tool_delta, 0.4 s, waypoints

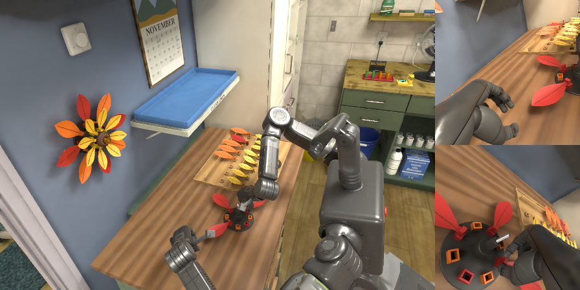R 66 887 801, 7 99 9, -63 -3 78, 3, tips 15 34 125, 16 61 126, 7 45 62, -10 43 56, -22 42 51. L -138 857 620, 23 93 30, 45 17 -88, 26, tips 15 -26 124, 24 -68 126, 6 -67 125, -10 -40 66, -21 -39 60. Base. Camera 920, -4 57 82, 100 6 0

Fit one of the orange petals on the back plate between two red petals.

R500500500500500500504t500497500i500502500m500499504r500499503l500499503 L500500500500500500501t500500500i500500500m500500500r500500500l500500500 B500500500
